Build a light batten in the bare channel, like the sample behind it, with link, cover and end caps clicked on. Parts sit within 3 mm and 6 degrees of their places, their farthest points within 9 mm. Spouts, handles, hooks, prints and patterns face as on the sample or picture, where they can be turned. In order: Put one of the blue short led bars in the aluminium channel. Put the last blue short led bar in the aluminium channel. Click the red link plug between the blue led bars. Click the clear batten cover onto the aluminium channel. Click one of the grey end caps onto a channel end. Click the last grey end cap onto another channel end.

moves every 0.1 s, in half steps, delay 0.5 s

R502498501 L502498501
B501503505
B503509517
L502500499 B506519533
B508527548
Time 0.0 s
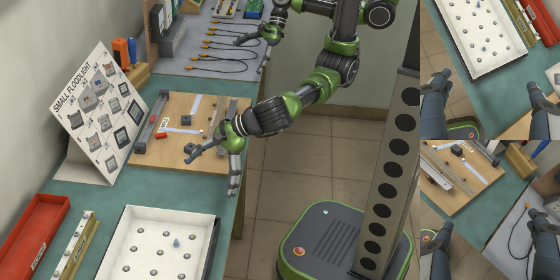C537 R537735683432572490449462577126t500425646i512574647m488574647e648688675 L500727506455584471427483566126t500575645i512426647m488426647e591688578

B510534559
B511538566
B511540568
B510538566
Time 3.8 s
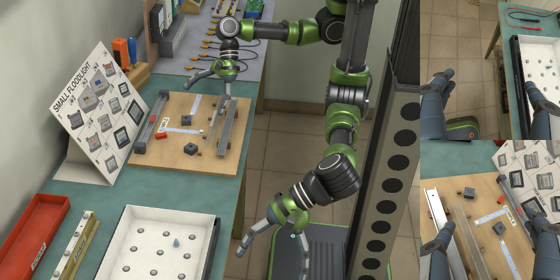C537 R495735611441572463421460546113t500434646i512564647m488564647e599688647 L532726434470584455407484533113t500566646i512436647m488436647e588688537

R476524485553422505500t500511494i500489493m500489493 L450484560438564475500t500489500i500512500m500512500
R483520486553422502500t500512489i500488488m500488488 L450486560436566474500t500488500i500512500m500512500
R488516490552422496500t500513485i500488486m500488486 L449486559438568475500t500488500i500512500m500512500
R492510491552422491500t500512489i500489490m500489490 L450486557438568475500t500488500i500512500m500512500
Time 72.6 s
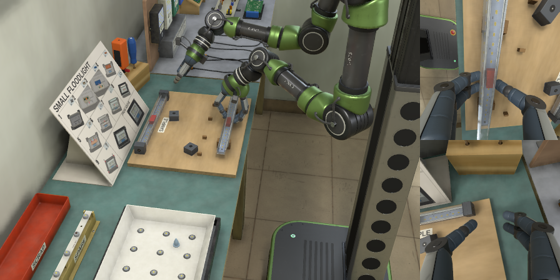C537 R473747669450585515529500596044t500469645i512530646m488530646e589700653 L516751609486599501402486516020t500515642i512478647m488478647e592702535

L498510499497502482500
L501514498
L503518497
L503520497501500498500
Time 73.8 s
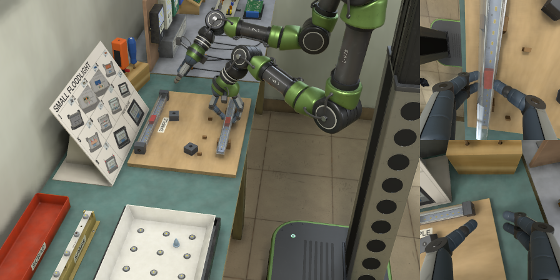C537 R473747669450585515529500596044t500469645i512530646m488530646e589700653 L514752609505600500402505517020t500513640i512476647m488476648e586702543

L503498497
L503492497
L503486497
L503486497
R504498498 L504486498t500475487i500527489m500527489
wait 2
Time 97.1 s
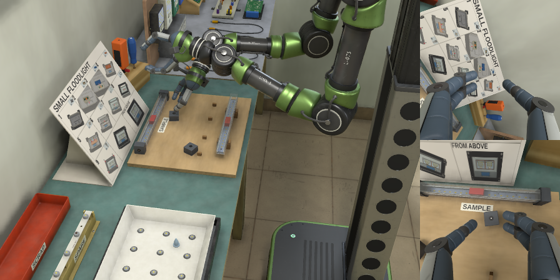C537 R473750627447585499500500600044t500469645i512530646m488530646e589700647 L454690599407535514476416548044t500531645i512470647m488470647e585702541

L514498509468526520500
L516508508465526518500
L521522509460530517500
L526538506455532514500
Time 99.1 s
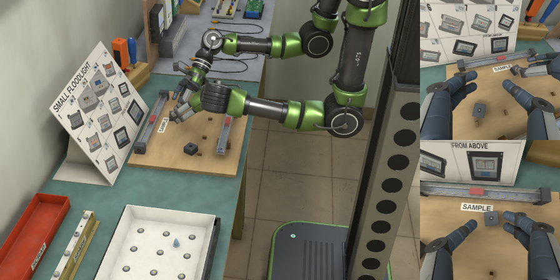C537 R473750627447585500500500600044t500469645i512530646m488530646e589700647 L481736586441570540553497585044t500531645i512470647m488470647e590702539

L507514495495502493500
hold
hold
L503500500
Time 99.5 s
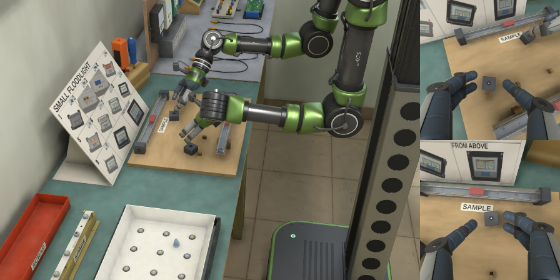C537 R473750627447585500500500600044t500469645i512530646m488530646e589700647 L487748578454583533559500581044t500531645i512470647m488470647e589702539

hold
hold
hold
hold
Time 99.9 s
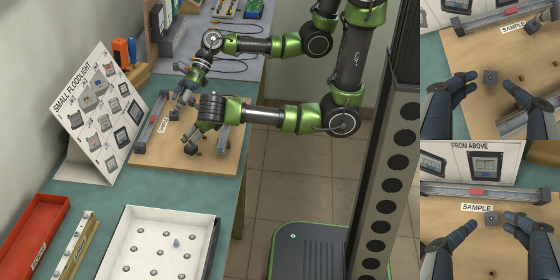C537 R473750627447585500500500600044t500469645i512530646m488530646e589700647 L488750577457585531560500580044t500531645i512470647m488470647e588702539

R502500501 L503498503
R503500503
hold
L502500501
R502498501
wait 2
R500502500 L502502501
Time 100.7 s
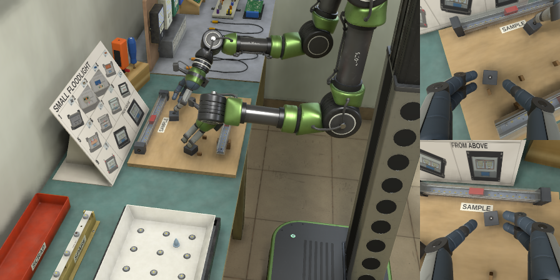C537 R473750627447585500500500600044t500469645i512530646m488530646e589700647 L488750578457585531559500580044t500531645i512470647m488470647e588702539

R499510502500498500500 L500508503
R496522502501496498500 L496522505
R492536504 L492536506
R489544501502496501500 L491544508
R489546501 L490544510
R492536501 L492536506
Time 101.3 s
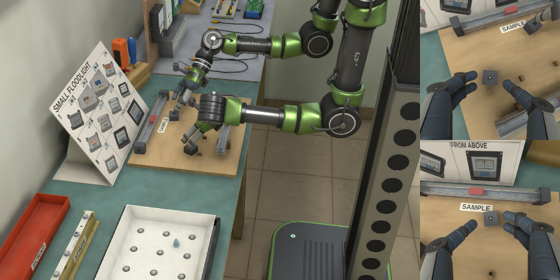C537 R473750627447585499499500600044t500469645i512530646m488530646e589700647 L488751578457585531559500580044t500531645i512470647m488470647e588702539

R494524501500498500500 L496524505
R497514500 L500514503
hold
hold
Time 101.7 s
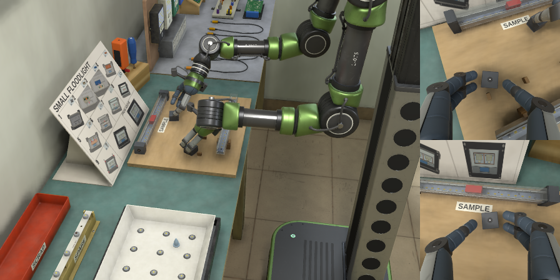C537 R471757628447585499497500600044t500469645i512530646m488530646e586700647 L486757579457585531560500580044t500531645i512470647m488470647e586702539

Li500501500m500501500
Rt500504500i500496500m500496500 Lt500496501i500505500m500505500
hold
Ri500496500m500495500 Lt500496500i500505500m500505500
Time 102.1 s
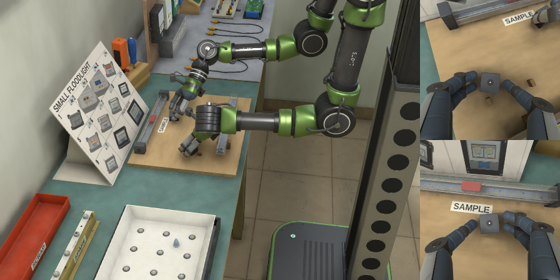C537 R470760628447585498497500600044t500469645i512530646m488530646e584699647 L486760580457585531559500580044t500531645i512470647m488470647e585702540

Rt500504500i500496500m500496500 Lt500494500i500505500m500506500
Rt500504500i500496500m500496500 Lt500494500i500505500m500506500
Ri500496500m500496500 Li500505500m500506500
Rt500504500i500496500m500496500 Lt500499499i500501499m500502499
Rt500499500i500496500m500501500 Lt500486494i500511496m500511496
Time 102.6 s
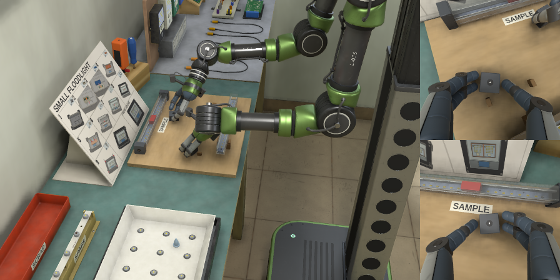C537 R470760628447585498496500600038t500472645i512527646m488527646e584699647 L486761580457585531559501580037t500528646i512474647m488473647e585702540

Rt500506498i500496499m500495499 Lt500474488i500520492m500520492
Rt500519493i500487495m500486495 Lt500467484i500526490m500525490
Rt500530486i500479491m500477491 Lt500469485m500525490
Rt500530485i500476490m500476490 Lt500470486
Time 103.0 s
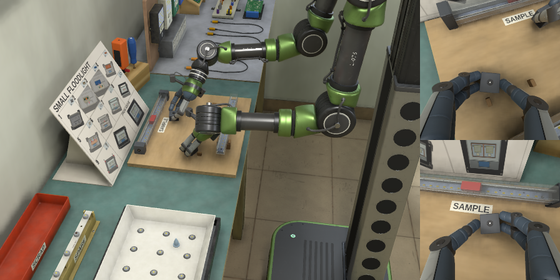C537 R470760628447585498496500600031t500475645i512524646m488524646e584699647 L486760580457585531559501580031t500524646i512477647m488476647e585702540

Rt500529486m500475490 Lt500471486i500526490m500526490
Rt500528487
Rm500474490
hold
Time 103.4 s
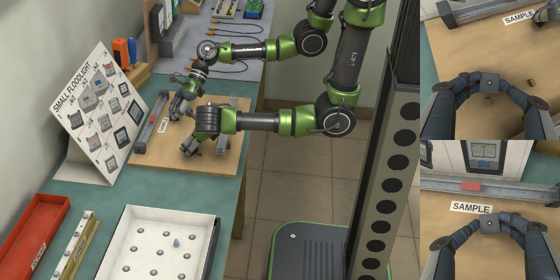C537 R470760628447585498496500600028t500477644i512522646m488522646e584699647 L486761580457585531559500580027t500521644i512477646m488477646e585702540

hold
R503494500 L500494500
R504488501 L497490500
R506474502498502499500 L489480501501500498500
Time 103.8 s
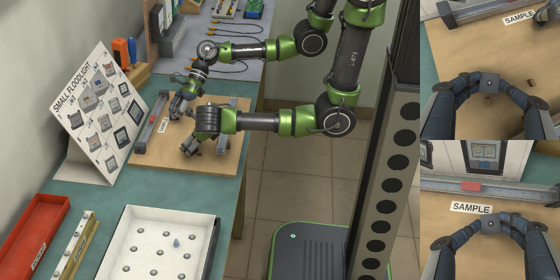C537 R470760628447585498496500600026t500479643i512522646m488523646e584699647 L486761580457585531559500580027t500521644i512477646m488477646e585702540

R511456506497504497500 L479472503503498497500
R520434511491510492500 L461460504504494493500
R530418517486516486500 L443450503506486487500
R541410523475526477500 L432444501508478475500
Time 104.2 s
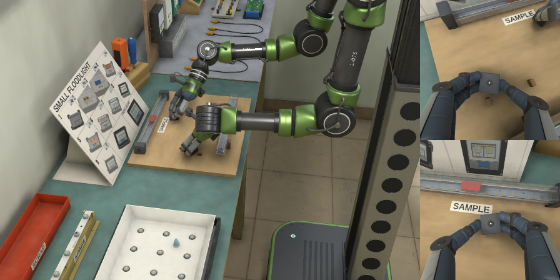C537 R470760628447585498496500600026t500479643i512522646m488523646e584699647 L486760580457585531559500580027t500521644i512477646m488477646e584702540

R551410529469534469500t500527488i500476490m500474489 L428442500512468466500
R557420534461542463500 L434446498516462456500
R560432537458546460500 L447452495518456450500
R562448538455548458500 L461458491519454448500
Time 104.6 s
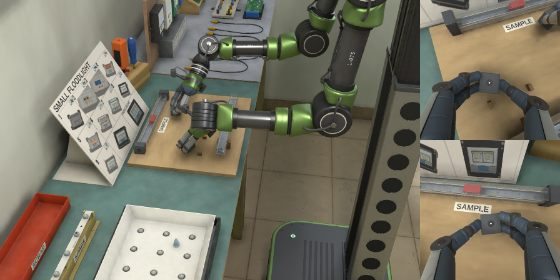C537 R472751629450587497501504600026t500479643i512522646m488523646e587700648 L480755580459586532557497582027t500521644i512477646m488477646e579702540

R563462536453548456500 L473466488519452448500
R565472538453548456500 L483472486519452448500
R565480538453548456500 L491476485519452446500
R565488538453548456500 L501482483519450446500
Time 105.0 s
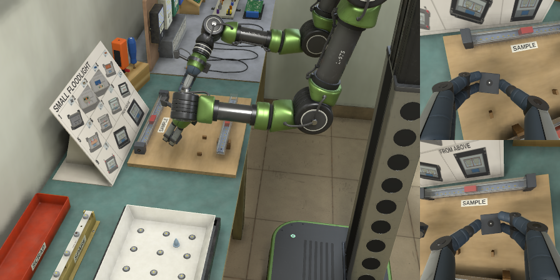C537 R480739633463593490521519596026t500479643i512522646m488523646e590701650 L470747580471590531541482590027t500521644i512477646m488477646e564699541

R565496538453548456500 L508484481520450444500
R564502539453550456500 L515490479520448444500
R565508538454550455500 L521492478520448444500
R565514538454548455500 L529496477520448444500
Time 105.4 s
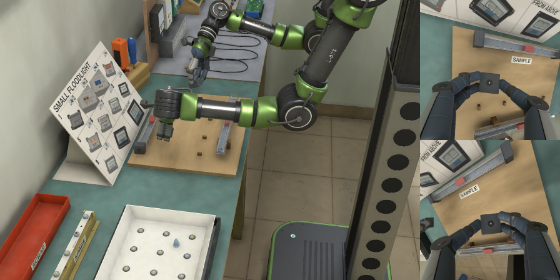C537 R490733639481594473551533579026t500479643i512522646m488523646e594701651 L466742578489593536508465593027t500521644i512477646m488477646e557697540

R565522538455548458500 L536500475520450444500
R565530538455548458500 L544504474520450444500
R565540538455548458500 L548508473520450444500
R563550536456546459500 L557512472519452446500
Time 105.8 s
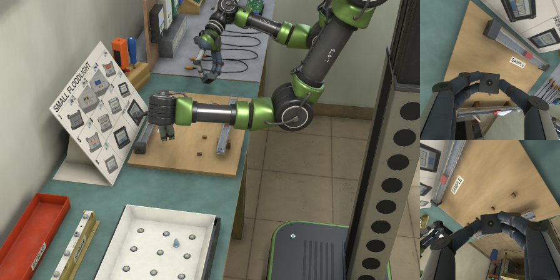C537 R501732645493587452578535552026t500479643i512522646m488523646e600702651 L467740575507589545470458586027t500521644i512477646m488477646e556696538

R561560532459542461500 L565516471519452448500
R554562529467534468500 L579522469519454448500
R546560522475526474500 L591528468518454450500
R533548517484518484500 L601534469517460454500
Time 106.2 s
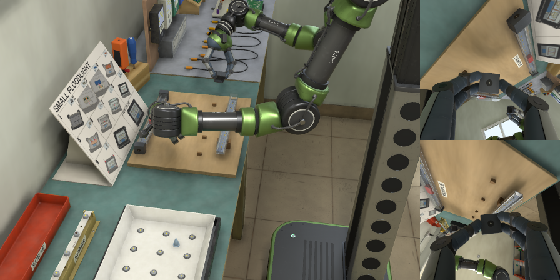C537 R511736651497573432595522520026t500479643i512522646m488523646e606702649 L473740572519579559435465567027t500521644i512477646m488477646e561698536

R521536509492510491500t500526489i500475490m500473489 L605538470515466460500
R511520506 L600538473510474469500t500472487i500526489m500526489
R506510502 L586532477507484479500
L565524484
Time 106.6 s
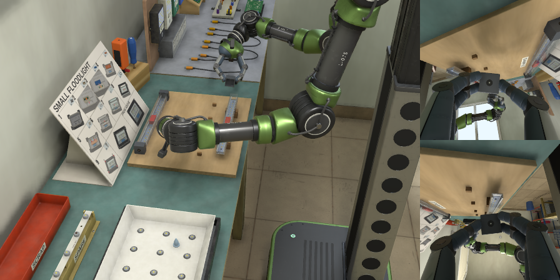C537 R520745656494557418600504495026t500479643i512522646m488523646e609702647 L484743567522565572412482543027t500521644i512477646m488477646e573701536

L544516490501496496500
L525510495
hold
hold
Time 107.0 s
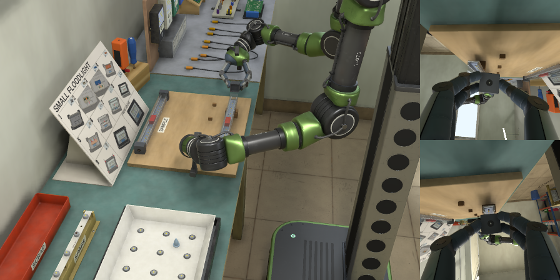C537 R524750657491553415599498488026t500479643i512522646m488522646e609702647 L500748562521555581403500525027t500521644i512477646m488477646e588702539

hold
R498502499507494498500 L500502503494508501500
R494506498513486497500 L496504505486514501500
R488510495521476497500 L492508509477522502500
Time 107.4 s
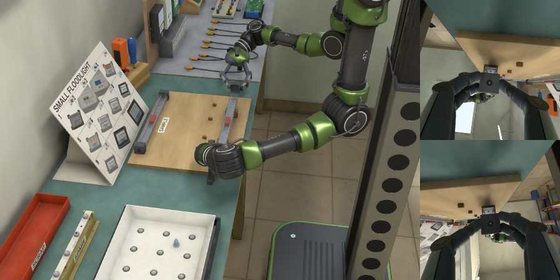C537 R524751657492553415599497488026t500478644i512521646m488522646e609702647 L507751561520553582402502522027t500522644i512478646m488477646e592702540

R485514493525470495500 L490510512472528506500
R486514491528470494500 L489512514472528506500
R489512488525474495500 L490510515475526505500
R496510486515482497500 L499508514482518503500
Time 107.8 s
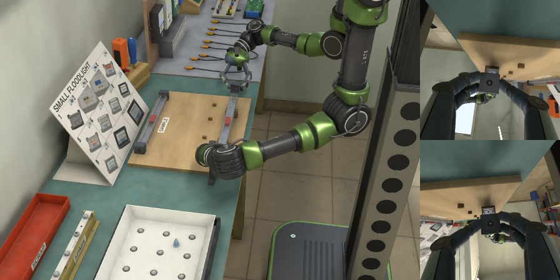C537 R523751657494555417600497491026t500478644i512521646m488522646e609702648 L507752561523556580403503525027t500522644i512478646m488477646e591702540

R500506484508490499500 L504506514
R507506488 L510506510
R510506490 L513506506
R512506495499502502500 L514506501503498500500
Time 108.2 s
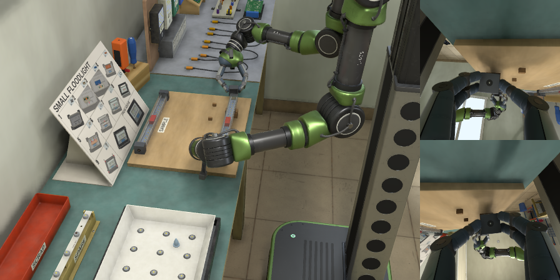C537 R521754656509566426600494507026t500478644i512521646m488522646e604702651 L505754563532567567408506539027t500522644i512478646m488477646e587702539

R514506496497504500500 L513506500506496499500
R513506497490510502500 L513506500510490498500
R511506496485516503500 L511506499515484497500
R508506496479520503500t500526489i500479491m500473488 L513508500518480497500
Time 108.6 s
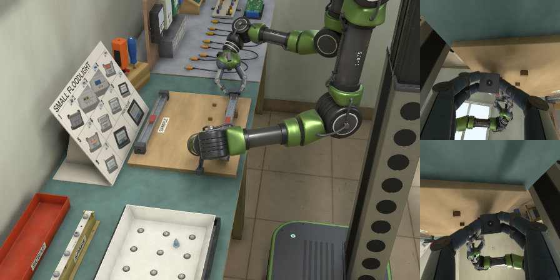C537 R522755654513569429599493511026t500478644i512521646m488522646e604702650 L506755565534570562410507542027t500522644i512478646m488478646e587702539

R508504496479522503500 L513508500521478497500
R508504496479522503500 L512506502521480497500
R505502497482518503500 L509504502518482497500
R501500496487512503500 L505502504513488497500
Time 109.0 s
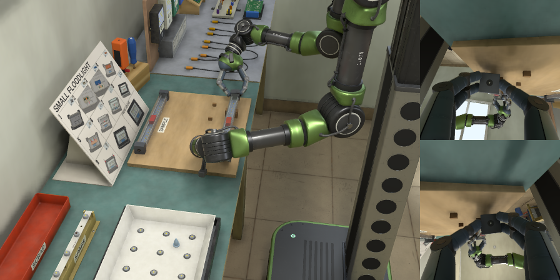C537 R523757654509566425600494506025t500479644i512519645m488522646e606702649 L507756565532567567408505538027t500522644i512478646m488478646e589702539

R498498496 L502500504
hold
hold
hold
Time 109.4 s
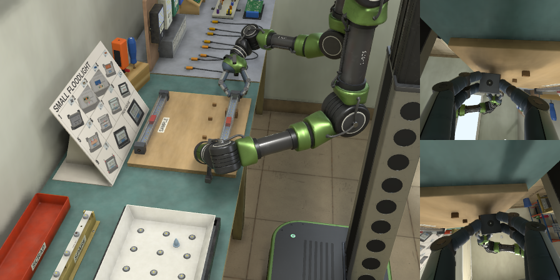C537 R523757653498557418600496495025t500479644i512519645m488522646e609702648 L508757565524558577404503528027t500522644i512478646m488478646e592702540

R500498500 L500498500
hold
hold
R501498498 L502498501
R501498496 L503498505
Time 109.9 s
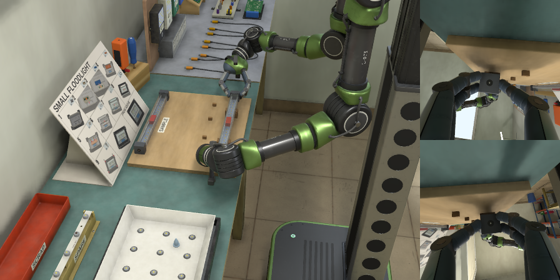C537 R523757653496555416600497493025t500479644i512519645m488522646e609702647 L508757566523556580403503525027t500522644i512478646m488478646e592702540

R500498490 L502500510
R499498486 L504500514
R500498482 L506500518
R498500477 L508500522t500472488i500527489m500526489
R499500476 L509500523
R500500474t500528487i500479493m500475490 Lt500470486i500525491m500525491
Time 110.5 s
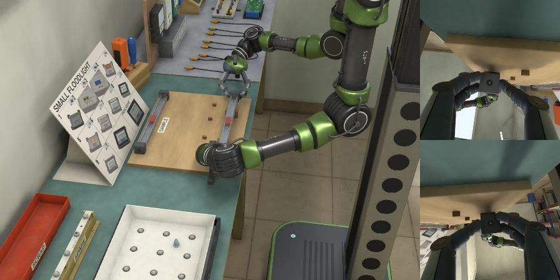C537 R523757652496555417600497493025t500479644i512519645m488522646e609702647 L508757566522556580403503525027t500522644i512478646m488478646e593702540

L511502522
hold
L511504522
hold
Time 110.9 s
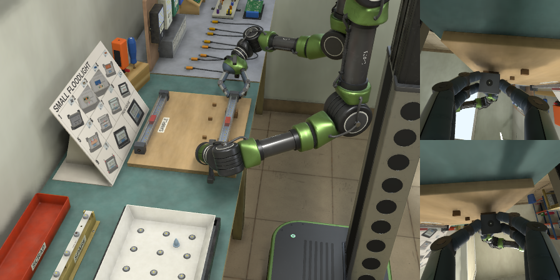C537 R522757652496556417600497493025t500479643i512520644m488522646e609702647 L507756567522557579403503525027t500521644i512477646m488478646e593702540

hold
R502502481 L512504517
R503502484 L510504513
R505502491 L509504508
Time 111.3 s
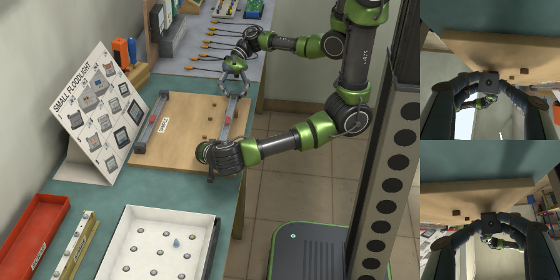C537 R522757652496556418600497494025t500479643i512520644m488523646e609702647 L507756567522557579403503525027t500520643i512476646m488477646e593702540

R504502498 L507504501
R506500502 L505502497
R505500504 L504502495
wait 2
L501500496
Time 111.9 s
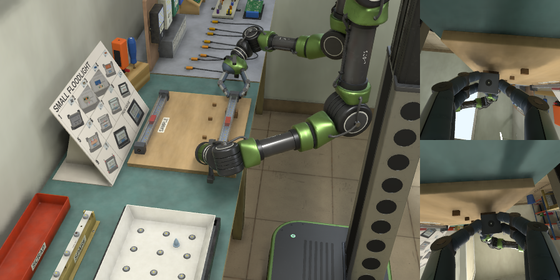C537 R522757652496556417600497494025t500479643i512520644m488523647e609702647 L507756567522556580403503525027t500520643i512476646m488477646e593702540

hold
hold
L503498500
hold
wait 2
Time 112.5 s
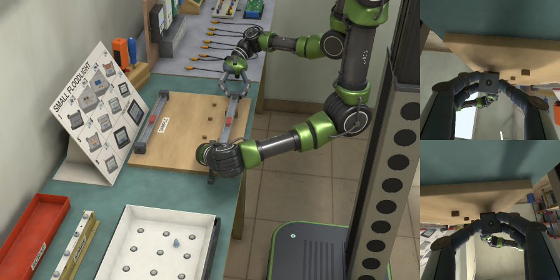C537 R523757652496555416600497493025t500479643i512520645m488523647e609702647 L508757567523556580403503525027t500521644i512477647m488477647e592702540

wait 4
Rt500520492i500485495m500482493 Lt500479492i500519494m500519494
Rt500506498i500495499m500494499 L501500498t500494498i500506499m500506499
Rt500499500i500501500m500501500 L501500496t500501500i500499500m500499500
Rt500498500i500502500m500502500 Lt500502500i500498500m500498500
Rt500497500i500504500m500503499 Lt500503500i500497500m500497500
Rt500496500i500506500m500505499 Lt500504500i500496500m500495500
Rt500493501i500508501m500506499 Lt500507501i500495500m500494500
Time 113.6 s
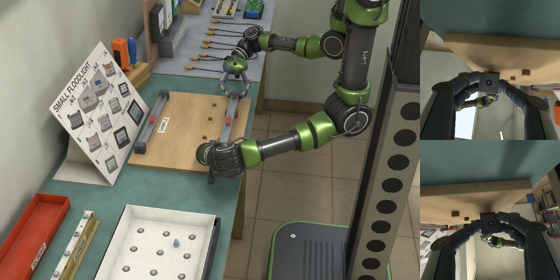C537 R523757652496555417600497493026t500479643i512520645m488523647e609702647 L508757567523556580403503525028t500521644i512476647m488476647e593702540

Ri500507501m500504500 Lm500496499
Rt500495501i500505501 Lt500505501
Rt500497501i500503501
Ri500502501
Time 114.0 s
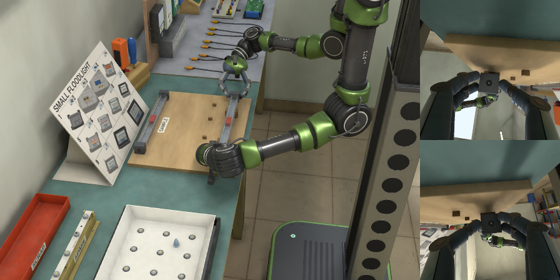C537 R523757652496555416600497493032t500475644i512523645m488527647e609702647 L508757566523556580403503525035t500525644i512473647m488473647e592702540

hold
L502498501
hold
hold
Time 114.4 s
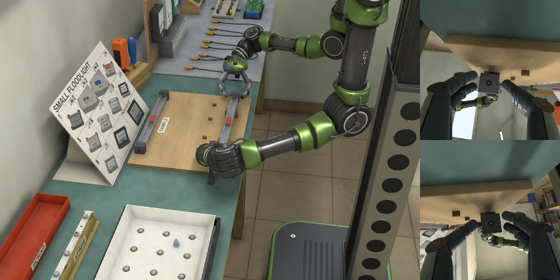C537 R523757652496555416600497493046t500468645i512531647m488531647e609702647 L508757566523556580403503525045t500531645i512469647m488469646e592702540

R502494507 L501494493
R504486517 L500486482
R507474532 L495474468
R510462542 L494464457
R511448550 L492448450
R512434554 L492436444
R511426556 L492426444
R511426553 L493426448
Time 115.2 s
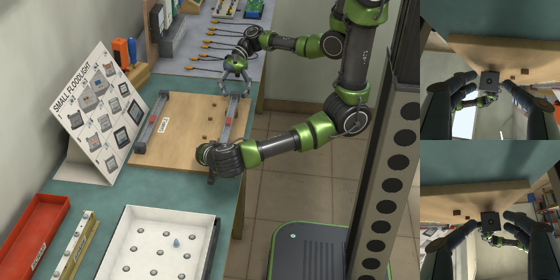C537 R523755655495555416600497493046t500468645i512531647m488531647e609702648 L507755564522556580403503525045t500531645i512469647m488469646e592702540

R510438542 L496436458t500501500
R509454530 L497454469
L500474482
R504486508
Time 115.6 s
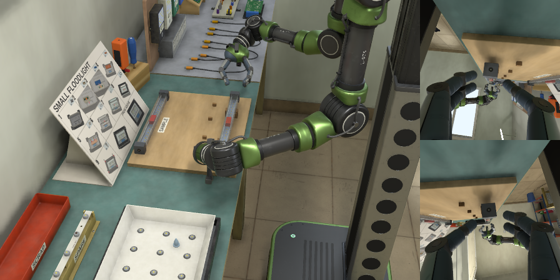C537 R525746663495555416600497492046t500468645i512531647m488531647e607702649 L506746556522556580403503525045t500531645i512469647m488469646e590702539

hold
hold
hold
hold
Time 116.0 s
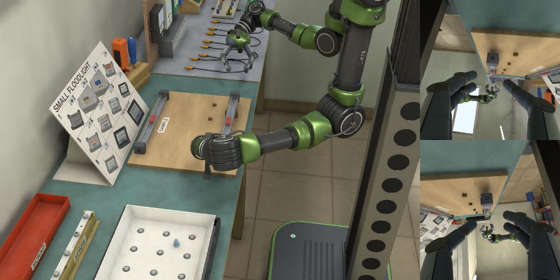C537 R526737669495555416600497492046t500468645i512531647m488531647e605702651 L505737550522556580403503525046t500532645i512469647m488469646e587702538

hold
hold
hold
hold
